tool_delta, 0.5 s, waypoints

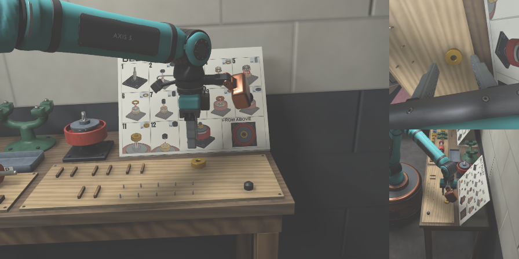R -22 343 828, 0 100 0, 7 0 100, 54. Camera 418, -2 36 93, 100 5 0

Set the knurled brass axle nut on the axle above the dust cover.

R489496560500500497500
